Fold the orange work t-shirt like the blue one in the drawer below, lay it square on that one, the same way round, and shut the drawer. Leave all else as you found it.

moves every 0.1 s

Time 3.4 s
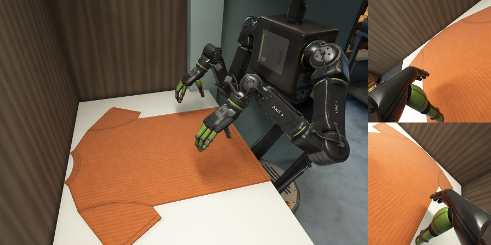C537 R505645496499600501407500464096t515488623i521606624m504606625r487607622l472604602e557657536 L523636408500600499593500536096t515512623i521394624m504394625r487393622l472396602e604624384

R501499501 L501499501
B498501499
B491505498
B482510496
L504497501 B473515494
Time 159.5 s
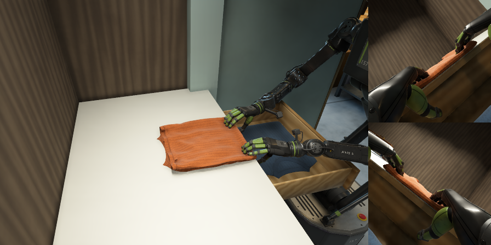C537 R555672472440570462440429463085t515497624i521597625m504597625r487597621l473597606e650649554 L566672427429570505570571494085t515503624i521403625m504403626r488402622l473406607e690653406

R508503502499500501500i500495501 L508502502
R508504502499500501500r500499500 L508503502501500501500m500503500r500501500
R509504502499500501500m500495500r500499500 L508503502501499502500
R508503502500500501500 L508503502500499502500
R507503502500500501500 L507502502500500501500i501504501
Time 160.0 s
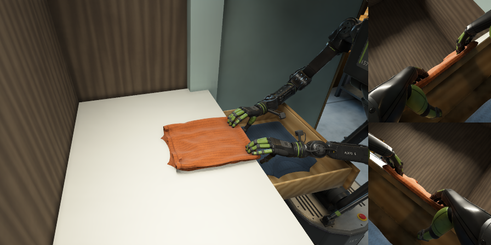C537 R559672473437568461443426464085t515497624i521596626m504597625r487597621l473597606e656653553 L570673429426567505567574495085t515503624i521403625m504403625r488403621l473405607e695656410

R506504501500500501500 L506502502500500501500m500504500
R505504501 L505502501
Ri499495500
hold
Rr500499501 L501502500
Rm501495501 Lr500501500
Ri500495501 Li500503501
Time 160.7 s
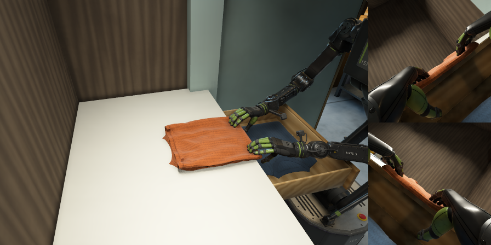C537 R560673473436566461444425464085t515497624i521596625m504596626r487597622l473597606e659654552 L571673429425566505566575495084t515503624i521404626m504404625r488403621l473405607e697657412

hold
Rt500505500i500496501m500498500r500496500l500496502 Lt500493500i500506500m500507500r500506500l500506502
R500502500500500499500i500498500m500499500 L500501500i500504500m500505500
R500501499t500505500i500499500m500500499l500496502 L499500500t500494500m500505500r500506500l499506501
R499500499t500505500r500496500l500496502 L499500500t500494500i500505500m500505500r500506500l499502500
R499499499t500505500l500496501 L499500500t500494500m500505500r500506500l499500499
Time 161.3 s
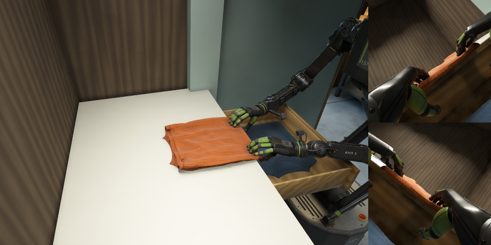C537 R560672473437566460444425465078t515504624i521596625m504597625r487594622l473591609e658654552 L570672429425566505566575495071t515494624i521408625m504408625r488410621l473416611e696657412

R499499499t500505500m500500501r500496500l500495501 L499499500t500494500i500505500m500505500r500506500l499499499
R498498499t499505500r500495500l500494500 L499499500t500495500i500506500m500505500r500506500l499498499
R498497499t499504500l500494500 L499499500t500495500m500505500l499497498
R499497499t500504500r500495500l500495500 L499499500t500496500i500506500m500505500r500505500l499494498
R499497499t500504500r500495500l500494500 L499499500t500496500i500506500m500505500r500505500l499492498
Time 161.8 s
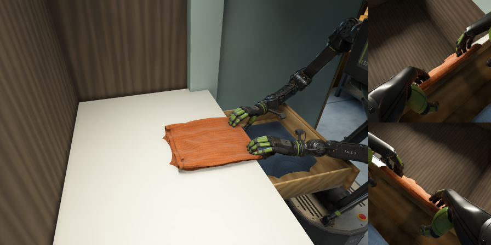C537 R559671472437567461443426465071t515510624i521596625m504597626r487589622l473583609e657653552 L569671429425567505566575495059t515487624i521413625m504413625r487415621l473416611e695657411

R499497499t500504500r500495500l500494500 L499498500t500496500i500506500m500505500r500505500
R499497499t500503500r500495500l500494500 L499498500i500506500m500505500r500505500
R499497499t500503500r500495500l500494500 L499498500t500497500i500506500m500505500r500505500
R499497499t500503500i500496501m500499500r500505500l499512500 L499498500t500497500i500505500m500505500r500505500
R499497499t501516498i500489501m500495500r500506500l500515499 L499498500i500505500m500505500r500505500
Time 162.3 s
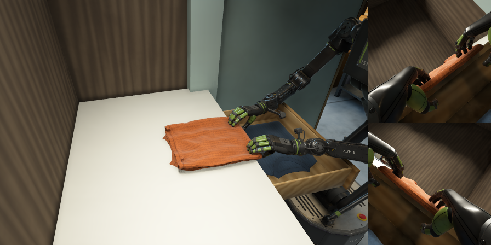C537 R558670472437567461443426464064t515515624i521593626m504596626r487587622l472584610e655652552 L568670429426567505566575495048t515482624i521419625m504419625r487421621l472409609e694656410

R498497499t500503500i500495500r500495500l500497500 L498498500t500502500i500505500m500505500r500505500
R498496499t500502500i500498499m500495499r500495500l500495500 L498498500i500505500m500505500r500505500
R499496499t499500501i500498500m500495500r500495500l500495500 L499498500i500505500m500505500r500505500
R499496499t500501500i500495500m500495500r500495500l500497500 L499498500i500505500m500505500r500505500
R499497498i500495500m500495500l500496500 L499498500i500505500m500505500r500505500
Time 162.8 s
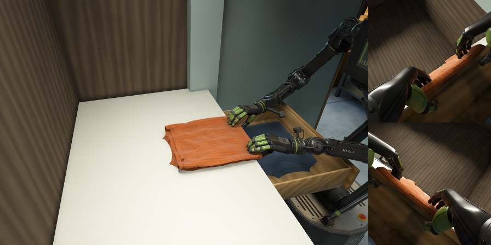C537 R556669471437567461443426465050t515522624i521585626m504588625r487581622l473579609e653651552 L567669429426567505566575495044t515484624i521425625m504426625r487428622l472409609e693655410

R499497499t500502500i500496500m500495500r500495500l500496500 L499498500i500505500m500505500r500505500
R499496499i500495500m500495500r500495500l500496500 L499498500i500505500m500505500r500505500
R499496499i500495500m500495500r500495500l500496500 L499498500i500505500m500505500r500505500
R499497499t500502500i500495500m500495500r500495500l500496500 L498498500i500505500m500505500r500506500
R499497499t500503500i500495500m500495500r500495500l500496500 L498497500i500506500m500506500r500506500
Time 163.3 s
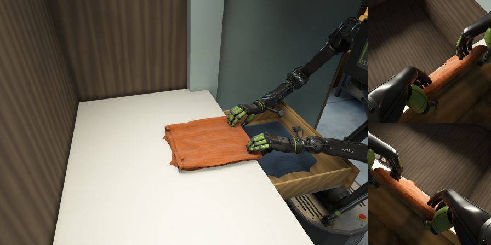C537 R555668471437567461443426465040t515524624i521578626m504580625r487574622l473573609e652651552 L566667429426567505566575495038t515484624i521431626m504432625r487434622l472410609e691655410

R499497499i500495500m500495500r500495500l500495500 L499497501i500506500m500506500r500506500
R499496499t500503500i500495500m500495500r500495500l500495500 L499498500i500506500m500506500r500506500
R500496499t500503500i500494500m500495500r500494500l500495500 L499498501i500506499m500506499r500506499
R501496499t500503500i500494500m500495500r500494500l500495500 L500498501i500507499m500506499r500507499
Rt500504500i500494500m500495500r500494500l500495500 L502498501i500506500m500506500r500506499
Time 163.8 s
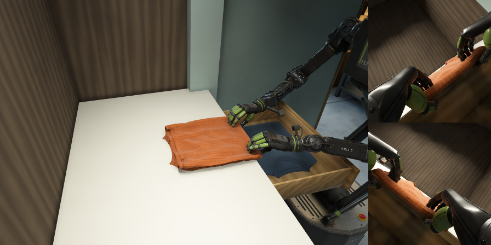C537 R555666470437567461443426465028t515528624i521570626m504572625r487566622l473566609e650650552 L565666429426567505567575495030t515484624i521439625m503440625r487442622l472410609e690654409

R502497500t500504500i500494500m500495500r500494500l500494500 L503499501i500505500m501505500r500506500
Rt500504500i500494500m500495500r500494500l500494500 Li500506500m501506500r500506500
Rt500504500i500494500m500495500r500493499l500494500 L502500501i500507499m500507499r500506499
Rt500504500i500493500m500495500r501493499l500494500 Li500507499m500507499r500508499
Rt500505500i500493499m500495500r501493499l500494500 Li500508499m500507499r500507499
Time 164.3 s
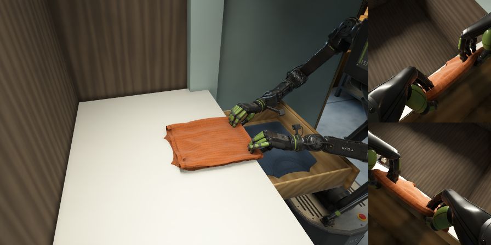C537 R555666470437567461443426465015t515534625i521563626m504565625r487559622l473556610e650650553 L565665430425566505566575495024t515484624i521445626m504446626r487448623l472410609e691654409

Rt500505500i500492499m500495500r500494499l500494500 Lm500507499
Rt500505500i500492499m500495500r500493499l500494500 Li500507498m500508499r501504499
Rt500506499i500492499m500495500r500493499 Lt500487499i499507497m501505497r501504498
Rt500507499i500497499m500494500r501493499l500497499 Lt502471494i498514494m501509495r502506497l501501500
Rt500503499m500494500r501498499 Lt503459486i497521490m502512492r502507497l501502501
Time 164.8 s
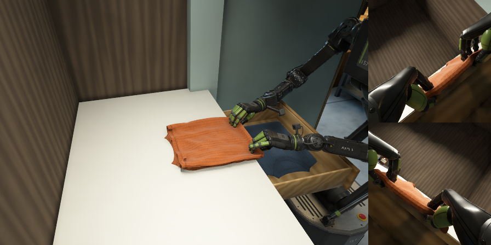C537 R555665470437567460444425465009t516536625i521560627m504559627r487555623l472550609e650650553 L565664430425566505566575495007t516471623i521450625m504450626r487452622l472411609e690654409

Rm500493499 Lt504464485i497523489m501514493
Rt500506498i500495498m500496498r501496498 Li497524488m500514493r501505497l500502501
Rt501522492i499488496m500493496l500503500 Lt503467485i497524487
Rt503536484i499481492m501489494r501494497 Lt503466484m499513493l500501500
Rt505542477i499476490m501486493r501493497 Lt503465484l500499500
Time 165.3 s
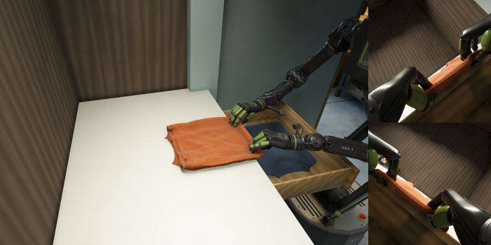C537 R555665470437566460444425465004t516540624i521559626m504559627r487555622l472552609e650650553 L565664430425566505566575495003t516469623i521450625m504452626r488454621l472414610e690654409

R501500500 L502503499
R501498500 L502501499
R501497501i502475489 L501499499
R501496501 L501498499500500499500
R501495501 L502497499r500503499e499496492
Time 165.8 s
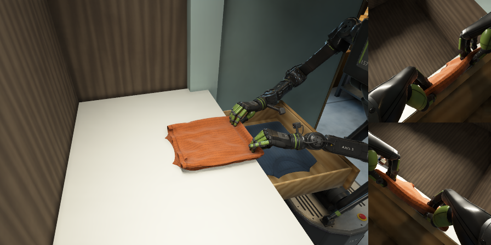C537 R555663470437567461443426464002t517541624i523560626m505558626r488554622l472552609e649649554 L565663430426567505567575495003t516468623i521450626m503452626r488454621l472412610e690654408

R501494500 L502496499
R501495500i496476489 L501495499
R501496500 Lr501504498
L501498500
hold
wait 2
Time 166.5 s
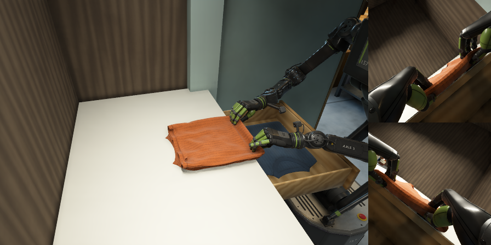C537 R555662470437567460443426464002t516542624i520560626m504557626r488553622l472552609e648648555 L565662430426567505567574495002t516468623i521450626m503452626r488455621l472412610e690653405

hold
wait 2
R501495500 L501495500
R501490501 L501490500500500499500
R502487501501500499500 L501487500
R502485501 L501484500500500499500
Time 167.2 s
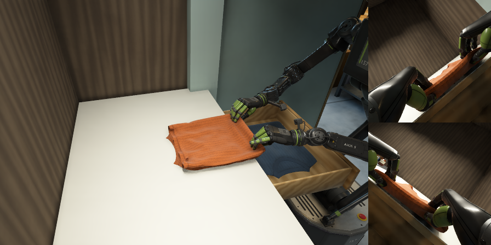C537 R555658470438568461442427464002t516542624i520560626m504557626r488552622l472552609e646646557 L565658430427568505568573495002t516468623i521450626m503452626r488455620l472412610e689651403

R502482501501500498500i500475489e485485510 L501482500500500498500
R503479500501500498500e483483511 L502479500500500497500
R502476501502500498500 L502476500500500497500
R503475501502500497500 L502475500500500497500t503466484
R504474501502500497500r500496498 L501474499499500497500
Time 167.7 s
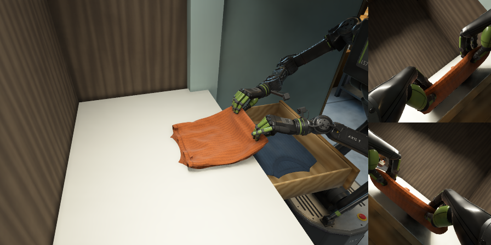C537 R557647470441572463439430462002t516542624i518560626m504557626r488552621l472552609e638637563 L566647430430572505572570495002t516468623i521450626m503452626r488455620l472412610e685646395

R504474501502500498500 L501474500499500497500
R504473502501500497500 L502473500500500497500
R504473502501500497500 L503473501500501497500
R504474501502500497500 L503473500499501496500
R504474501503500497500 L504474500499500496500
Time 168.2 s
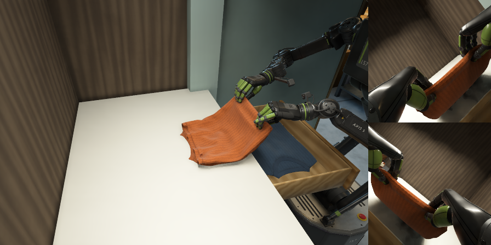C537 R559633471445576466435435460002t516542624i518560626m504557626r487551621l472552609e631628566 L567633430435576505576565494002t516468623i521450626m503452626r488455620l472412610e679638389

R504473501503500497500e486478503 L504473501500500496500
R505473501502499496500 L505474501500500496500
R505473501502499496500 L506473501499501496500
R506473501502500497500 L506473501499501496500
R506473502502500497500 L506474501500500496500e487481494
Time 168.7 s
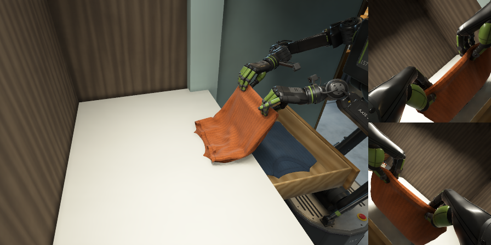C537 R561619471450581469432441457002t516542624i518560626m504557626r487551621l472552609e625617567 L569619430442581505581559493002t516468623i521450626m503452626r488456620l472412610e672630386

R506473502502499496500 L507474502500500496500
R506474502503499496500 L507474502499501496500
R507474502503500497500 L507474501499501496500
R508473502502500497500 L508474502500500496500
R509473502501500497500 L509473502500500497500
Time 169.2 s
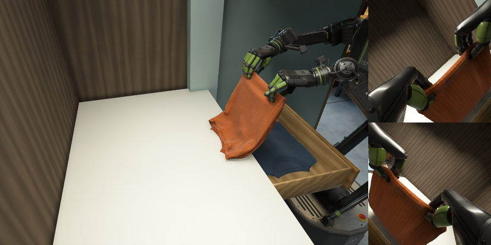C537 R565605472456585472428448454002t516542624i518560626m504557626r487551621l472552609e621608566 L573606432448585505585552493002t516468623i521450625m503453626r488456620l472412610e666620384

R509473502501500498500e493480497 L510472502500500497500
R510473502502500498500 L511472502500500497500
R512474503502500498500 L512475503499500497500
R513476503501500498500 L512477503499500498500
R514481504501500498500 L514481503500500498500
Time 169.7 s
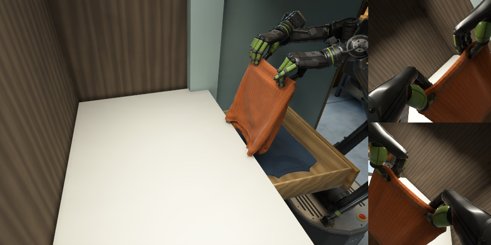C537 R570592474460588474427452452002t516542624i518560626m504557626r487551621l472552609e618598565 L579592433452588504587548492002t516468623i521450625m503453626r488456620l472412610e660612384

R516485504501500498500 L516485503500500498500
R518488504 L518489504
R520490505 L520491504500500499500
R520493505501500499500 L521493505
R520494505 L520494505499500499500
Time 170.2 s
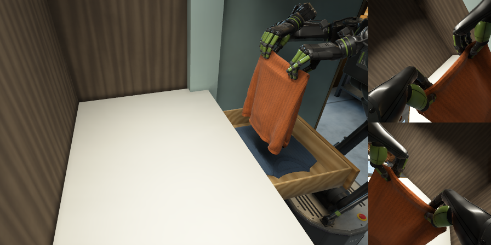C537 R580588476461589475426454452002t516542624i518560626m504557626r487551621l472552609e617595566 L589588436454588504588547492002t516468623i521450625m503453626r488456620l472412610e660609383

R519495505 L519495504
R517496504 L517496504500500499500
R514498503 L514497503
R511499503 L511498502
R507499502 L507499501t503466484
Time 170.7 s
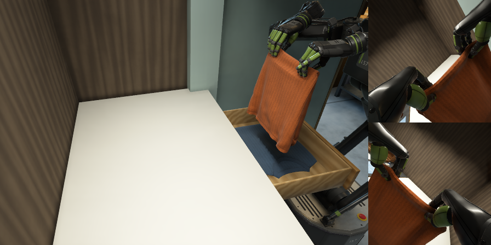C537 R588587478461589475426454452002t516542624i518560626m504557626r487551621l472552609e618594567 L596587437454589504589546492002t517468623i521450625m503453626r488456620l472412610e660608382

hold
hold
hold
hold
hold
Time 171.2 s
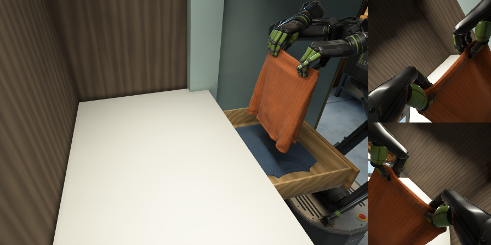C537 R588587478461589475425454452002t516542624i518560626m504557626r487551621l472552609e618594567 L596587437455589504589546492002t517468623i521450625m503453626r488456620l472412610e660608382

hold
hold
B500502498
B499506495
L502499499 B497511490
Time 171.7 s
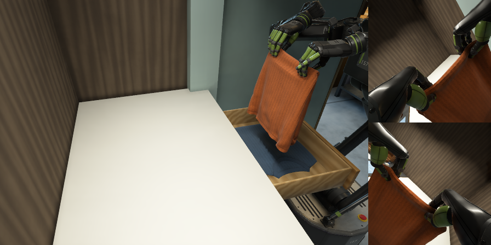C537 R588587479461589475425454452002t516542624i518560626m504557626r487551621l472552609e619594567 L596587437455589505589545491002t517468623i521450625m503453626r488456620l472412610e659608382

B496516485
B496521479
B495526475
B494531470
B493536466
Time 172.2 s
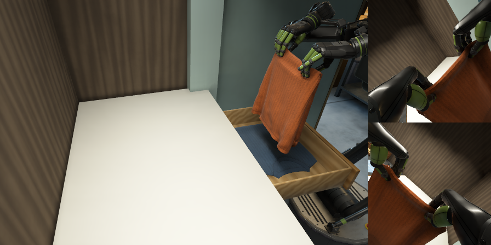C537 R594587477459589479421454460002t516542624i518560626m504557626r487551621l472552609e631594563 L598587435455589509587546483002t517468623i521450625m503453626r488456620l472412610e656608375

B493540462
B492544458
B491548454
B491551451
B491555447
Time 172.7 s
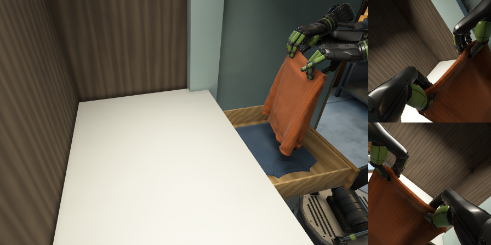C537 R604587473456589487415454474002t516542624i518560626m504557626r487551621l472552609e655594552 L601587432458589517583546468002t517468623i521450625m503453626r488456620l472412610e648608362

B490558445
B489561442
B490563440
B490565438
B489566437
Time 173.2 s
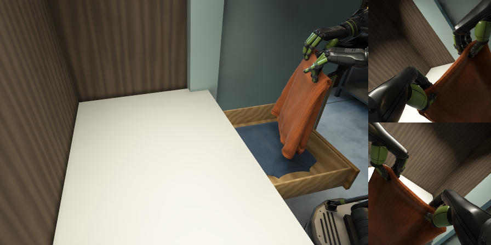C537 R616587466454589497411454494002t515542624i518560626m504557626r487551621l472552609e682594531 L603587426462589526574546450001t518468623i521450625m503453625r488456620l472412610e633608348

B489568435
B489569434
B489570434
B489570434
B489569434
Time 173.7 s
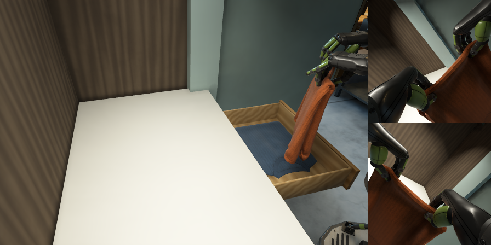C537 R626587454455589509413454517002t515542624i518560626m504557626r487551621l472552609e707594501 L604587419470589535558546433001t518468623i521450625m503453625r488456620l472412610e613608336

B489567435
B489567436
B489565438
B489564439
B490561442
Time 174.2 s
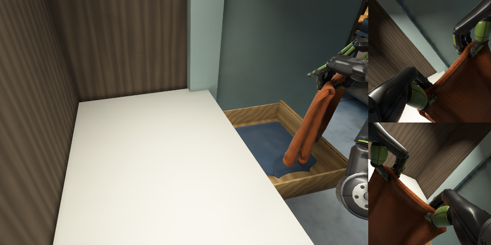C537 R633587441458589519419454537002t515542624i518560626m504557626r487551621l472552609e723594467 L603587412479589541541546421001t519468623i521450625m503453625r488457620l472412610e592608330

B490559444
B491555447
B491552450
B491549454
B492544458
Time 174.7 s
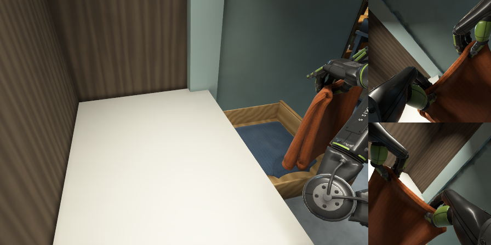C537 R636587430463589527428454552002t515542624i518560626m504557626r487551621l472552609e730594437 L601587407488589544524546414001t519468623i521450625m504453625r488457620l472412610e574608329

B493540462
B493536465
B494532469
B495527474
B496522479
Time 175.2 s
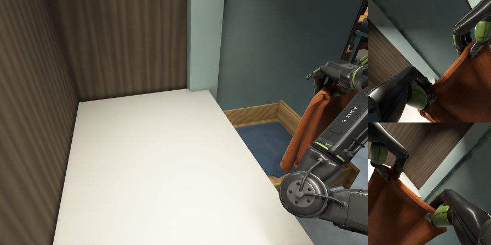C537 R637587423467589531435454560002t515542624i518560626m504557626r487551621l472552609e731594417 L599587405493589545514546412001t519468623i521450625m504453625r488457620l472412610e563608330

B496516484
B497511489
B499507494
hold
hold
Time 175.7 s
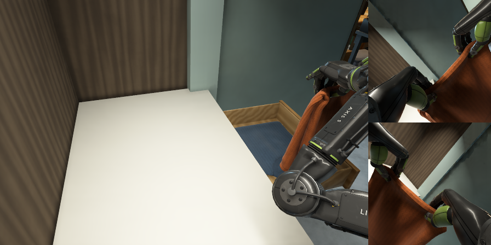C537 R637587421467589532437454562002t515542624i518560626m504557626r487551621l472552609e731594411 L599587404494589545511546412001t519468623i521451625m504454625r488457619l472412610e559608331

hold
hold
hold
hold
hold
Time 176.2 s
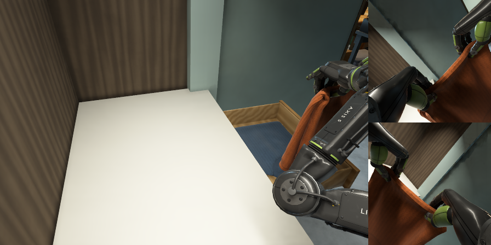C537 R637587421467589532437454562002t515542624i518560626m504557626r487551621l472552609e731594411 L599587404494589545511546412001t519468623i521451625m504454625r488457619l472412610e559608331

hold
hold
hold
hold
hold
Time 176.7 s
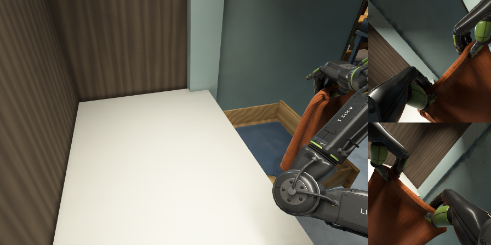C537 R637587421467589532437454562002t515542624i518560626m504557626r487551621l472552609e731594411 L599587404494589545511546412001t519468623i521451625m504454625r488457619l472412610e559608331

hold
hold
hold
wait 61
R499500498500501500500 L498500500500501500500
R497502498500502500500 L496502502500502500500
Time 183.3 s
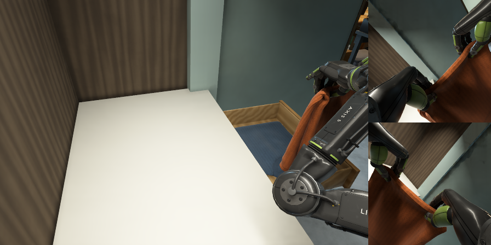C537 R637587421468589532437454563002t515542624i518560626m504557626r487551621l472552609e730594411 L599587405495589545511546412001t519468623i521450625m504454625r488457619l472412610e559608330

R496503497500503500500 L494503503500503500500
R495504497500504500500 L492504504500504500500
R494504497500505500500 L491506504500505500500
R494506497499505499500 L491507505499505500500
R495508497499506499500 L491508506499506500500
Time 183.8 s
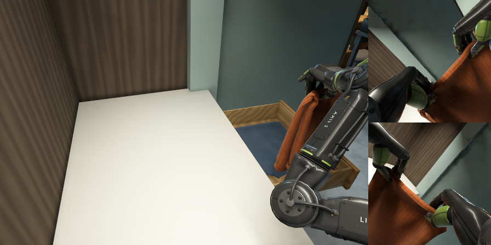C537 R634590420471589534442455568002t515542624i518560626m504557626r487551621l472552609e725595412 L595590407498589545504545411001t519468623i521451625m504454625r488457619l472412610e557611326

R495510498500507500500 L492510506500506500500
R496512498500507500500 L494512506500506500500
R498512498499506499500 L496513506499506500500
R500514499499504499500 L498514506499504500500
R500517500500503499500 L499516505499502500500
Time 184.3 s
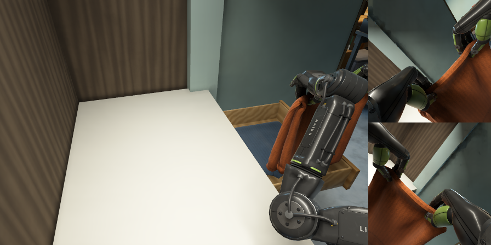C537 R632598420476590536449457574002t515542624i518560626m504557626r487551621l472552609e720598412 L591598411503590543494543410001t520468623i521450625m504454625r488457619l472412610e557615322

R501518501500502500500 L500518504499502500500
R500519501499502500500 L500519503
R500520501499502499500 L500519503500502500500
R500519502499502499500 L499518503499502501500
R500518503499502500500e504507498 L499517504499502501500
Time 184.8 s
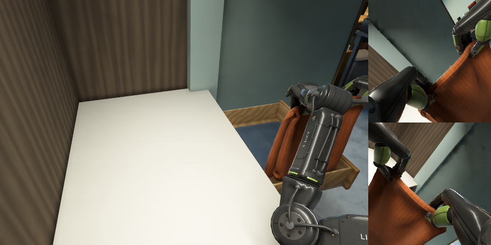C537 R632609421478591535451459577002t515542624i518560626m504557626r487551621l472552609e720604410 L591609414504591541491542410001t520468623i521450625m504454625r488457619l472412610e558620319

R500517503499502500500 L499516505499502500500
R500514504 L499515507
R499512507 L499513509499501500500
R499511510499501499500 L499511511
R499511513 L498510513499500501500
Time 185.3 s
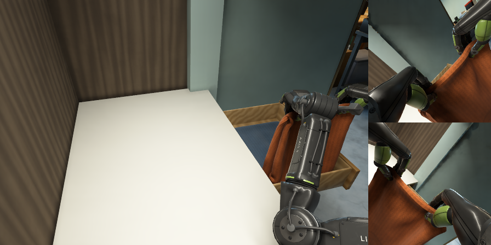C537 R631617425480592534453461579002t515542624i518560626m504557626r487551621l472552609e722607409 L590617419505592540489540409001t520468623i521450625m504454625r488457619l472412610e559623319

R497510516 L498510515
R497509517500500500500 L498509516499500500500
R498509517499500500500 L497509516
R498510516499500500500 L498509516
R498510515499500499500 L498510515499500501500
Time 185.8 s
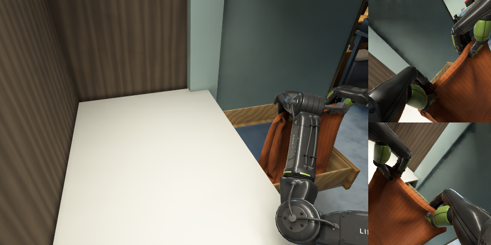C537 R629624435480593532452462579002t515542624i518560626m504557626r487551621l472552609e723609409 L588624428505592538489538408001t520468623i521450625m504454625r488457619l472412610e563623324

R497510514499500499500 L498510514498500501500
R497511513499500499500t505538478i501474489m500487494 L497510513
R498511513499500499500 L498511513499500500500
R498511513499500500500l500499500e499500500 L498511513498500500500
R498511513499500500500t504539477 L498511513t501465483
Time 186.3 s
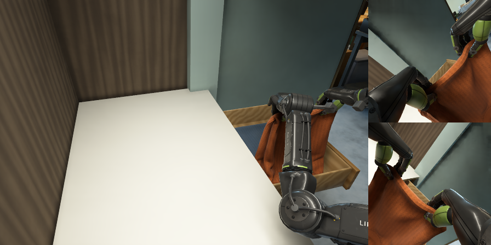C537 R628631443482594530452465580002t517541624i523559626m503557626r487551621l472552609e723610408 L587630436505594534488535407001t520468623i521451625m504454625r488457619l472412610e566623329

R498511514498500499500 L498511513499499501500
R497512513m502486493 L497511513498499501500
R497511512499500499500 L498510513
R498511511r501497499 L498511512499500500500
R498509510499500499500 L498510510499500500500
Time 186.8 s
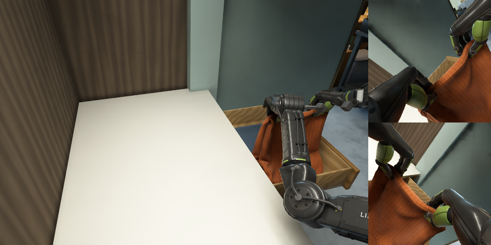C537 R626637450484595527451469581002t518541624i523559626m505557626r487550620l472552609e721612408 L585637444504595531489532406001t520468623i521451625m504454625r488457619l472412610e570622334

R498508509 L498508508499500501500
R498506507 L499506507499500501500
R499506506499500500500 L499506507
R499505505r500497499 L499505505499500500500
R499503504 L499503503
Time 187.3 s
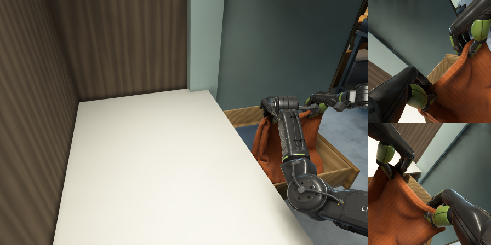C537 R625642455484596525451471582002t518541624i523559626m506557626r488550621l472552609e719612408 L584642448504596529488529405001t520468623i521451625m504454625r488457619l472412610e573620338

R500501501 L499501501
R500499499r501497499
hold
hold
hold
hold
hold
hold
hold
hold
hold
hold
hold
Rr500498499
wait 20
